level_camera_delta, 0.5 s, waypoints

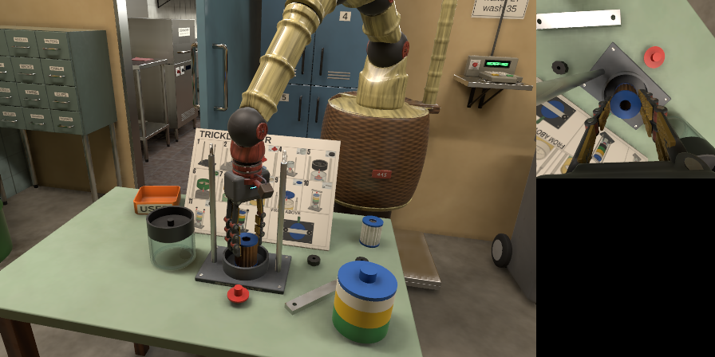R -34 487 751, 0 100 1, -83 1 -56, 53. Camera 572, 1 40 92, 100 -4 0

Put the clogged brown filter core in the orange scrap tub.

R499318499500500500488
